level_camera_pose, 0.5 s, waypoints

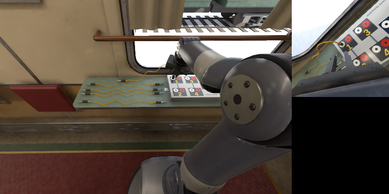R 151 405 512, 0 88 47, 91 19 -36, 26. Base. Head 0 50. Camera 521, 0 76 65, 100 0 0
R538601378500588547591519464026 B500500500 E500500

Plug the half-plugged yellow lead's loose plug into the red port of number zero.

R521599374477592532559540429026
